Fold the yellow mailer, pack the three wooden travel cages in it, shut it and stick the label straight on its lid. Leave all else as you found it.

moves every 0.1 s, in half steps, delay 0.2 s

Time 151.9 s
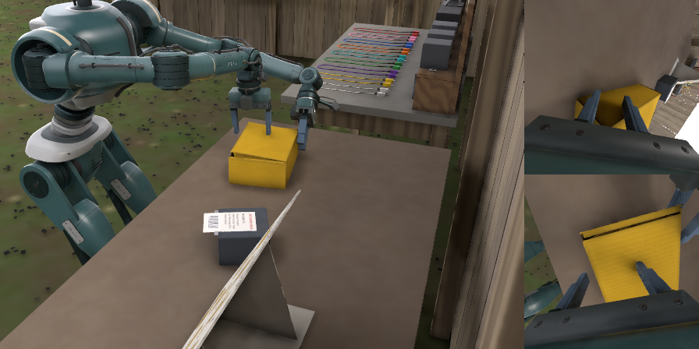C528 R492670622504600500597496477084e447604562 L527680622483571431484429431040e474632701

R498514501
hold
R498514501
hold
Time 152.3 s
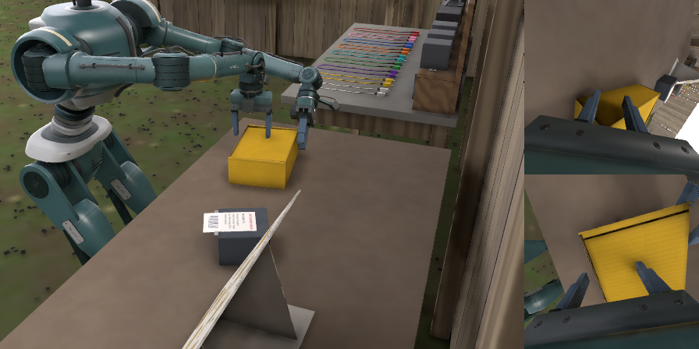C528 R492671622502600500597498477084e447604563 L527680622484571431483429431040e474632701

hold
hold
hold
L503502500
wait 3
R498492501502500506492 L507480500
R496468498501500504500 L517462502500498500500
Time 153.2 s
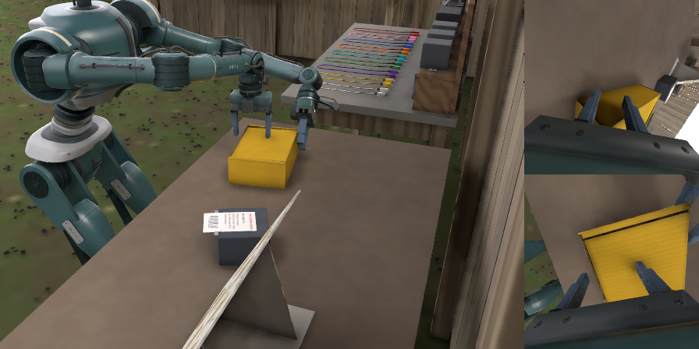C528 R492672622503600500597497477084e447604563 L527680622484571431483429431040e474633701

R490444480500498497500 L544468519502492493500
R479438458500496487500 L560484540508486487500
R472462436499494478500e472456411 L535478554517490490500
R464490422497494472500 L494456562525496497500
